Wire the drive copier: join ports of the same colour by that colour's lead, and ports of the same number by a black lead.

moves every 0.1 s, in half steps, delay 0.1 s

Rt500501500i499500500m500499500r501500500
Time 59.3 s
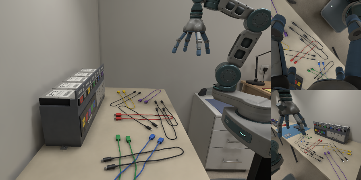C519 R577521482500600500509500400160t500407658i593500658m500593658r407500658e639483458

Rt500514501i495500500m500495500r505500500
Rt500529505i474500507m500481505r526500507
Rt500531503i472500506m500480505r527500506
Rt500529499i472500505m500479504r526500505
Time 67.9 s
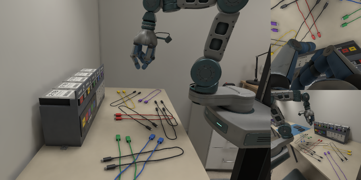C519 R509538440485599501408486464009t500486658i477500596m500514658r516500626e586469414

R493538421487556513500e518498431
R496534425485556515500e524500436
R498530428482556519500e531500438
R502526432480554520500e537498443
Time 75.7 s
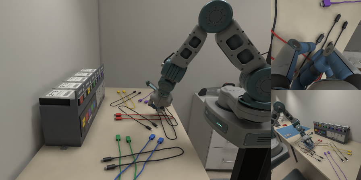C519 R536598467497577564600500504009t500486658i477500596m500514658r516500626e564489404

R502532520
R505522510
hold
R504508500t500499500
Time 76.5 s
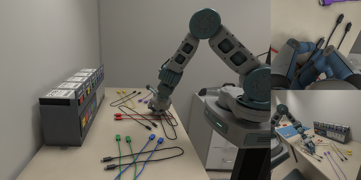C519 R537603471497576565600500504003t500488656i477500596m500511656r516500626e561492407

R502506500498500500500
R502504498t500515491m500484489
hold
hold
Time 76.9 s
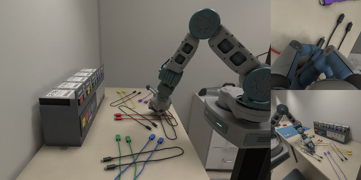C519 R537604471497577564600501504000t500494654i477500596m500509654r516500626e561492407

hold
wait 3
R503480494
R503458490
R501448488
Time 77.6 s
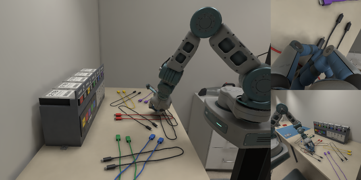C519 R537599470497577564600501504000t500494654i477500596m500509654r516500626e564488406

R501458488
R499476492
hold
R500498500
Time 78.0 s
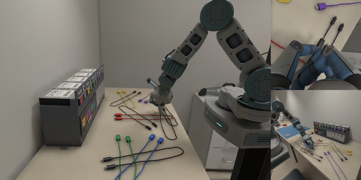C519 R537594468497577564600501504000t500494654i477500596m500509654r516500626e568485403

hold
hold
R489498509502492500500
R474494520502480500500
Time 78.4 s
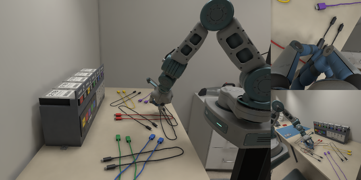C519 R536593468495577564600500507000t500494654i477500596m500509654r516500626e568485403

R461492531502470500500
R455490536502464500500
R451488538502462500500
R448488540500462502500
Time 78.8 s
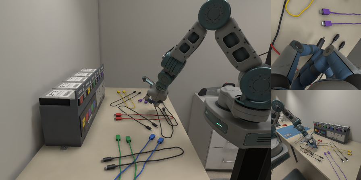C519 R526591476480576562595500531000t500494654i477500596m500509654r516500626e569484409

R448488540500460502500
R448488540502460502500
R450488540502460502500e513506539
R450488540502460502500
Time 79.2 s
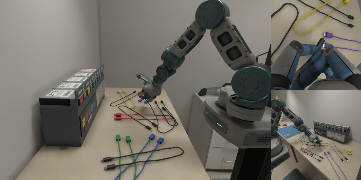C519 R515589484463575555583500556000t500494654i477500596m500509654r516500626e571484417

R450488540500460502500
R448488540500460504500
R448488540502460504500
R450488542502460502500
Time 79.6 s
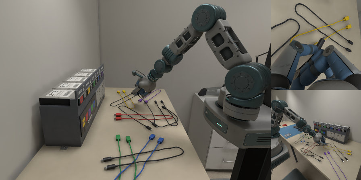C519 R504586492448574543563500577000t500494654i477500596m500509654r516500626e570486427

R448488540500460502500
R448490542500460502500
R448490540500460504500
R446490541500460504500
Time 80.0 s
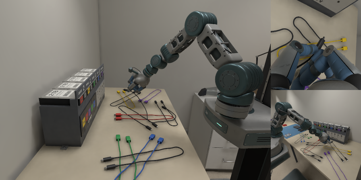C519 R493584501437573527539499592000t500494654i477500596m500509654r516500626e567492439

R444490541500460502500
R442490541498460502500e469548576
R437492537498466502500
R427498532500474502500
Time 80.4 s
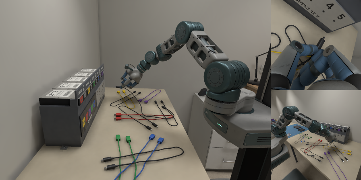C519 R480582509432573508512500599000t500494654i477500596m500509654r516500626e560501455

R428502520500484502500
R441504511
R463502505500498502500
hold
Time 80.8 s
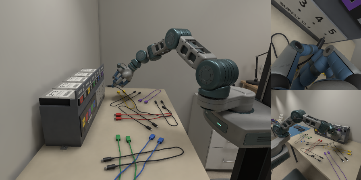C519 R467582512431572503504500600000t500494654i477500596m500509654r516500626e552506462

hold
hold
hold
R496504502
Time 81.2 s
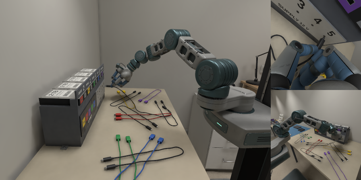C519 R467582512431572503504500600000t500494654i477500596m500509654r516500626e552507462

R492508503500500498500
R490512505
R490510505
R492506501
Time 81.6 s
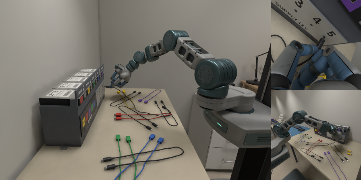C519 R465584513431573503504500600000t500494654i477500596m500509654r516500626e550508463

hold
hold
hold
hold
R498498498
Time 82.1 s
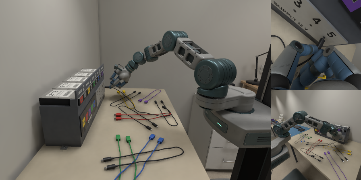C519 R465585513431573503504500600000t500494654i477500596m500509654r516500626e550508463

R496496498
R490496497
R484498497
R478500494
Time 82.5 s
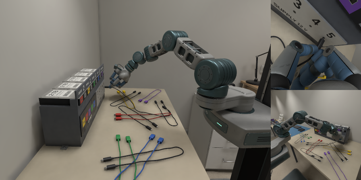C519 R464584513431573503504500600000t500494654i477500596m500509654r516500626e549508463

R475502490
R477502490
hold
R481502490
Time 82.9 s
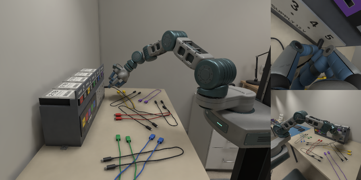C519 R463584513432573503505500600000t500495654i477500596m500509654r516500626e548508463

hold
hold
R496500496i499500501r502500498
R508500499m500489494r502500497
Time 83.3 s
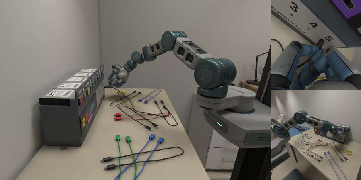C519 R462584512432573503505500600000t500495654i477500596m500509654r516500626e548508463

R510500501
R508500501500498500500r502500497
hold
R504502502
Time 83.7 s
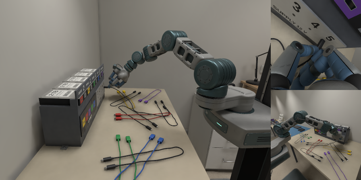C519 R463584512431573502503500600000t500496654i477500596m500510655r515500626e549508463

R506500503
Rt500496501m500500501
Rt500496502
Rt500496502m500501501
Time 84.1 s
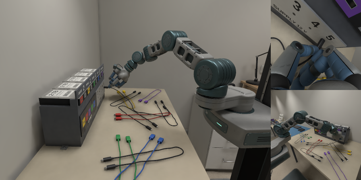C519 R464584512431573502503500600000t500494654i477500596m500510655r515500626e549508463

Rt500496502m500502501
R498500498m500502501
Rt500497501
Rt500497501
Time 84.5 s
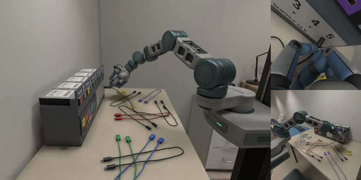C519 R464584512431573502504500600003t500490656i477500596m500512656r515500626e549508463

Rt500497501m500501501
hold
hold
R526478502i499500502r505500494e519490490
R552460499500502500500
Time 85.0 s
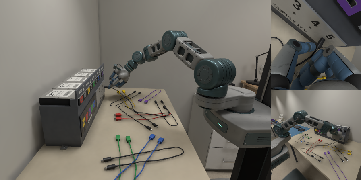C519 R464584512431573502503500600008t500487657i477500596m500513657r515500626e551507463

R574466484500514500500
R581488465500526498500r504500495
R582504453498534498500
R583512451498538498500
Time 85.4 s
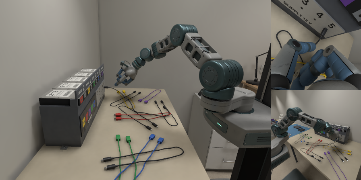C519 R480578508432573511516500599008t500487657i477500596m500513657r516500626e562497449

R583518451500540496500
R581518449500540496500
R579516449498538498500
R578518453498538498500
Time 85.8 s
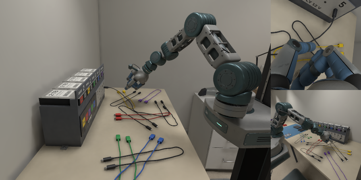C519 R497581498439573529543500590008t500487657i477500596m500513657r516500626e571488433

R578518453498540496500
R579518451498540496500e513462447
R579518451498540498500
R578518453498540498500
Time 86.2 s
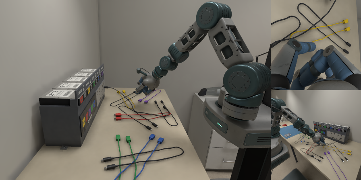C519 R515585488450574544567501574008t500487657i477500596m500513657r516500626e576480422

R579516451500540496500
R577516450500540496500
R574518452498540498500
R576518452498540498500e506498458
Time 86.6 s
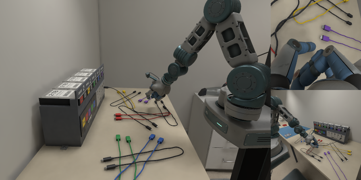C519 R531588478465575556585500552008t500487657i477500596m500513657r516500626e578477412

R576518452498538498500e507506460
R572516456498536498500e509508465
R555512467498530498500e511510471
R538508477500522498500e508510479
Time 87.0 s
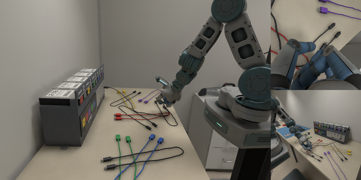C519 R547592469481576562596501529008t500487657i477500596m500513657r516500626e581478405

R521506488500512498500
R506502497
hold
hold
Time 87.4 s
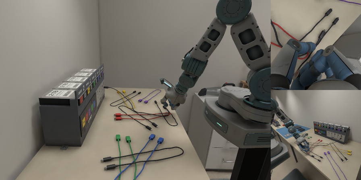C519 R552593466486576563598500521008t500487657i477500596m500513657r516500626e581479404

R496510528500496500500
R491520555500490500500
R488526567500488500500
R488526563500488500500
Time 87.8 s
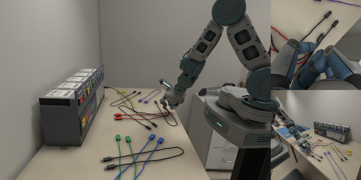C519 R550595474484576562597499525008t500487657i477500596m500513657r516500626e578482412

R492526543
R496526526500496502500e485516535
R495520508e482510523
R494512499
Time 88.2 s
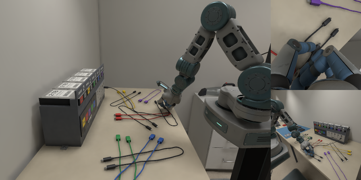C519 R549601482481576562595500530008t500487657i477500596m500513657r516500626e575485419

R486506495m500501501
R479508492m500501501
R477510490
R477512490
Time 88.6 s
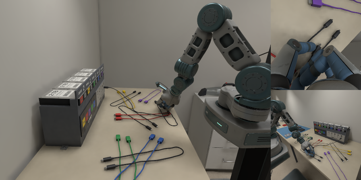C519 R546601482481576562595500530009t500487657i477500596m500515658r516500626e573486418

Rm500498500
R489510491m500494499
R499494484m500489497
R509476471m500485495
